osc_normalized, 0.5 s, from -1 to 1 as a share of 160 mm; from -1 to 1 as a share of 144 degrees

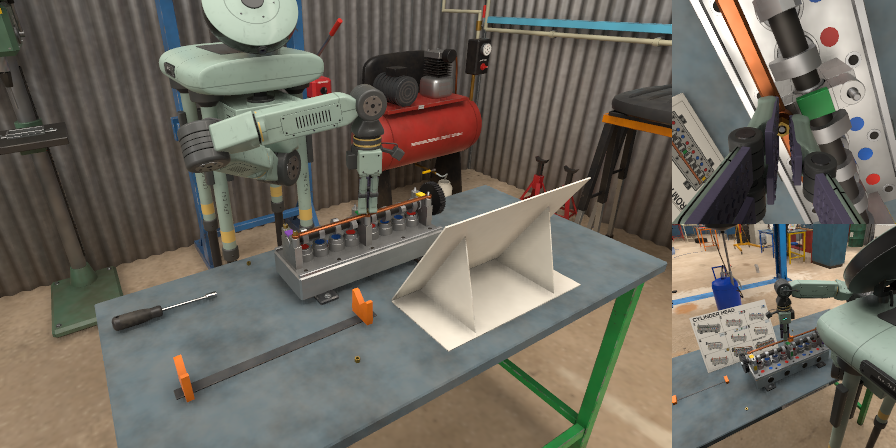R 562 85 184, 0 0 -100, -92 39 0, 6. Base. Camera 1372 -467 652, -77 44 -47, 51 86 -3

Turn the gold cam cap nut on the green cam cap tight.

[0.008, 0.004, -0.001, 0.001, -0.002, -0.424, 0.93, 0.000, 0.000, 0.000]
